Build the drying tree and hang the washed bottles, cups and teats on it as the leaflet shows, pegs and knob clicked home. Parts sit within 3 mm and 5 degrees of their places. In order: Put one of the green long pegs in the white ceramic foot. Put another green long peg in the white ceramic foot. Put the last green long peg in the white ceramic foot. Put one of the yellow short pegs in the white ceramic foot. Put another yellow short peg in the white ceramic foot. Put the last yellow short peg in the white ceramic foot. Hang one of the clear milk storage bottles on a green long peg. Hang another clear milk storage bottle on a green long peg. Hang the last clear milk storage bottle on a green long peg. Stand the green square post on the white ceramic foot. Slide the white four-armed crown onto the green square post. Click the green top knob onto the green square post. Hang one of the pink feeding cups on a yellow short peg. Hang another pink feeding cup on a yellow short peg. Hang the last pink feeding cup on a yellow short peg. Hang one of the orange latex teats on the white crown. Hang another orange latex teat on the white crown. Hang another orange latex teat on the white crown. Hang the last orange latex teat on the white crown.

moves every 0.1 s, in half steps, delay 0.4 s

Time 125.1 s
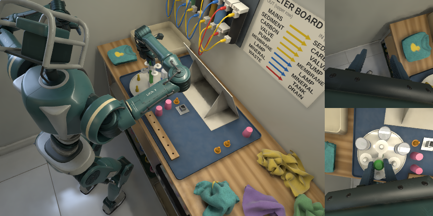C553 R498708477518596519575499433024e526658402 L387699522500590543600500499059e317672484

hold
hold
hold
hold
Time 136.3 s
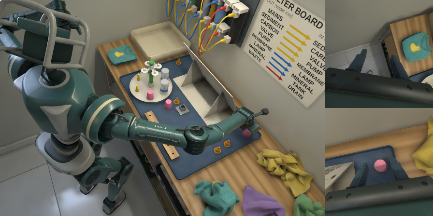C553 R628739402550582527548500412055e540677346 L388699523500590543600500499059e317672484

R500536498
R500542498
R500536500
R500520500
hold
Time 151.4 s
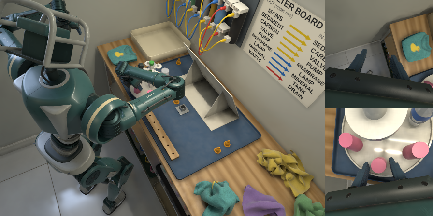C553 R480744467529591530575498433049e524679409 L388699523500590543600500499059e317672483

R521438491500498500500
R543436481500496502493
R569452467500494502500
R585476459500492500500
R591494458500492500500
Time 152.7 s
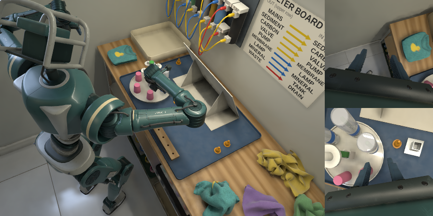C553 R516731450524591533582499442042e540671371 L388699523500590543600500499059e317672483

R533534520500496498500
R513518514
hold
hold
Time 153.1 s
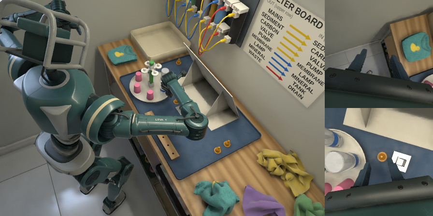C553 R535741450522592534585500447042e541676360 L388699523500590543600500499059e317672483

hold
hold
R500522500
R500544500
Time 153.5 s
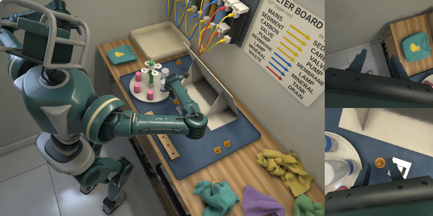C553 R536743451522591534585499448042e541677361 L388699523500590543600500499059e317672483

R498554500
R500546500e499514506
R500528500e499506506
Re500498502
hold
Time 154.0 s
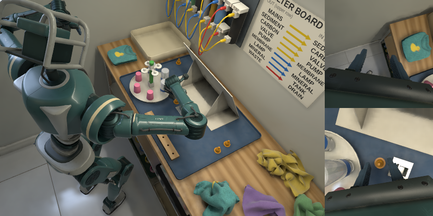C553 R536747451522591534585499448042e541678362 L388699523500590543600500499059e317672483

R500498500500500500474
hold
R500500500
hold
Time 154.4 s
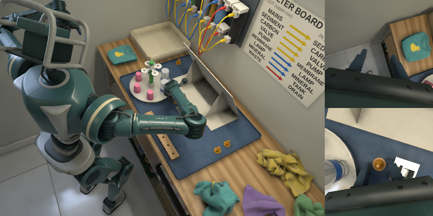C553 R536754451522591534585499448042e541680364 L388699523500590543600500499059e317672483

hold
hold
hold
hold
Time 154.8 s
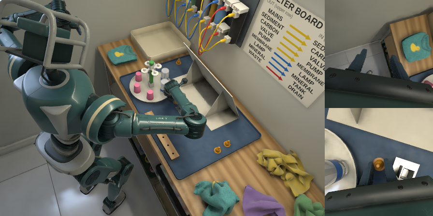C553 R536754451522591534585499448023e541680364 L388699523500590543600500499059e317672483

R500480500500500500497
R498458502500502500500
R497434505500506500500
R493418508500510500500
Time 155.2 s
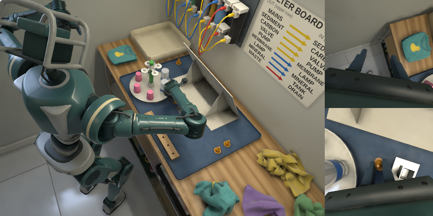C553 R536754451522591534585499448018e541680364 L388699523500590543600500499059e317672483

R487410515500510500500
R479408525500510500500e498462527
R469412535500512500500e495456542
R462422541500512500500
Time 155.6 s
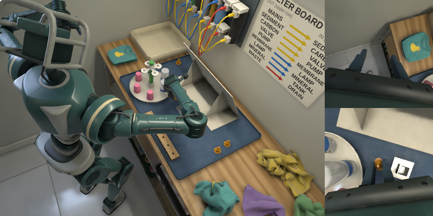C553 R536743452523591534584499445017e541677363 L388699523500590543600500499059e317672483

R453432549500510500500
R449440556500510500500
R446448561500512500500
R442452564500512500500
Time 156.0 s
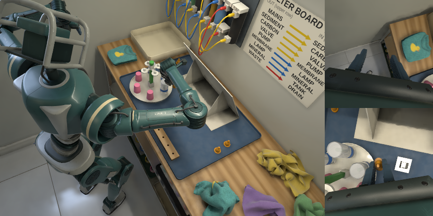C553 R529722459526591532578499438017e540668371 L388699523500590543600500499059e317672483

R442460562500510500500
R447470557500508500500
R458486544502506500500
R473502528502504500500e479492533
